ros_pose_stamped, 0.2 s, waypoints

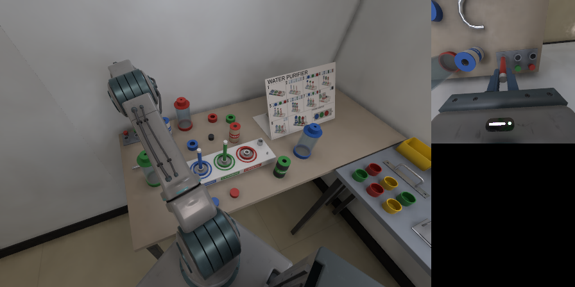R 684 -256 985, -1 0 -100, 50 87 -1, 15. Base. Head -52 49. Camera -28 88 1610, 40 -52 -76, -79 -61 0
pose: {position: {x: 0.6838, y: -0.2564, z: 0.9854}, orientation: {x: -0.259, y: -0.966, z: 0.002, w: 0.004}}
gripper: {position: 0.0146}
base: {forward: 0.0000, left: 0.0000, turn_left: 0.000}
head: {pan: -0.910, tilt: 0.855}

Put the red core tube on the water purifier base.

pose: {position: {x: 0.6723, y: -0.2582, z: 1.0101}, orientation: {x: -0.259, y: -0.966, z: 0.002, w: 0.004}}
gripper: {position: 0.0004}
head: {pan: -0.908, tilt: 0.855}
